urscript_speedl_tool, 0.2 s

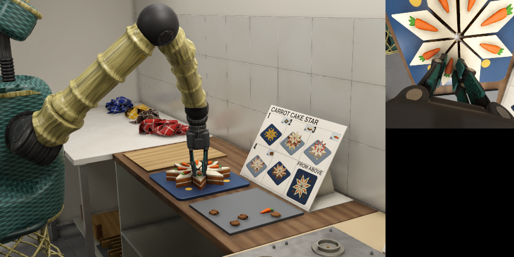R 1 607 1762, 0 100 0, 100 0 7, 23. Base. Camera 677, -1 25 97, 100 4 0

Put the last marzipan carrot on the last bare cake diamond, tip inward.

speedl(in_tool([-0.011, 0.008, -0.073, -0.02, 0.03, 0.04]), a=5)
rq_move(203)
set_base([0.000, 0.000, 0.00])
